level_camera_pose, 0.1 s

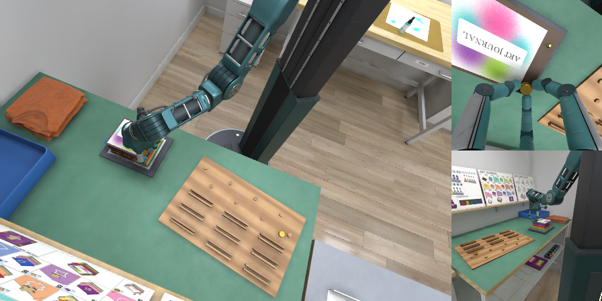R -169 764 347, 0 100 0, 90 0 -43, 23, tips 0 -20 152, 17 10 151, -17 10 151. Base. Camera 863, 14 89 44, 99 -15 0
R458691337500600500590500457023t500500500i500500500m500500500 B500500500

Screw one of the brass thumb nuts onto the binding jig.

R458691337500600500600500507018t500503501i498499501m502499501
